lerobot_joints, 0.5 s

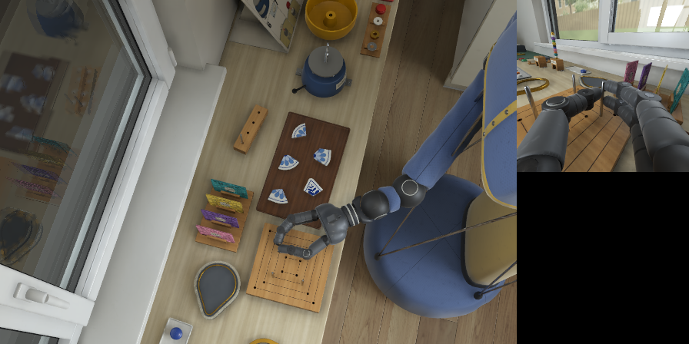R joints -5 9 -58 93 28 1 93, 562 243 76, 86 50 -9, 50 -86 1, 1, tips 0 -13 176, 15 11 178, -15 11 178. Torso joints 914. Camera 506 577 1625, 9 -32 -94, -99 -15 -5
{"j1.pos": -5.5, "j2.pos": 9.0, "j3.pos": -58.1, "j4.pos": 93.4, "j5.pos": 28.2, "j6.pos": 1.1, "j7.pos": 92.8, "grip.pos": 1, "thumb_x.pos": 0.0, "thumb_y.pos": -12.9, "thumb_z.pos": 176.1, "index_x.pos": 15.2, "index_y.pos": 10.5, "index_z.pos": 177.9, "middle_x.pos": -15.2, "middle_y.pos": 10.7, "middle_z.pos": 178.2, "t1.pos": 914.4}

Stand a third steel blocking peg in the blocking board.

{"j1.pos": -5.1, "j2.pos": 8.9, "j3.pos": -58.5, "j4.pos": 92.2, "j5.pos": 28.6, "j6.pos": 1.9, "j7.pos": 93.5, "grip.pos": 0, "thumb_x.pos": 0.0, "thumb_y.pos": -3.7, "thumb_z.pos": 172.2, "index_x.pos": 15.2, "index_y.pos": 3.8, "index_z.pos": 175.0, "middle_x.pos": -15.2, "middle_y.pos": 1.8, "middle_z.pos": 174.3, "t1.pos": 914.5}
